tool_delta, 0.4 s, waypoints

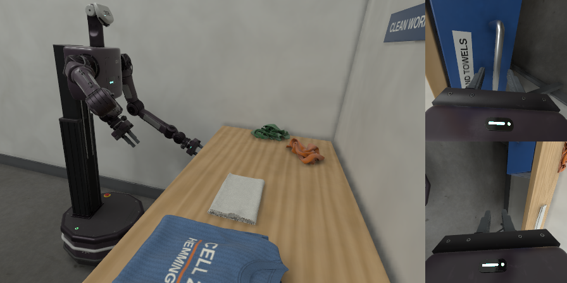R -382 532 1295, 70 70 -9, 70 -71 -9, 24. L -2 698 1573, 87 43 -27, -41 90 12, 50. Base. Camera 1372, 2 36 93, 100 -7 0

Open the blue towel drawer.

R500500500 L501499504501500500500 B500500500
